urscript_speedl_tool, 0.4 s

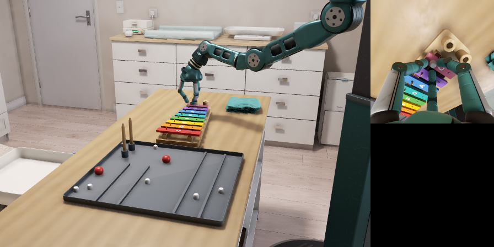R 27 509 1643, 0 100 0, 99 0 -11, 22, tips 0 -19 152, 17 10 153, -16 9 153. Base. Camera 1366, 0 35 93, 100 0 0

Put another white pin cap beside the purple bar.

speedl(in_tool([-0.155, -0.037, -0.064, 0.01, 0.00, -0.11]), a=5)
rq_move(242)
set_thumb([0.000, 0.008, 0.000])
set_index([-0.009, -0.008, 0.000])
set_middle([0.013, -0.006, 0.000])
set_base([0.000, 0.000, 0.000])
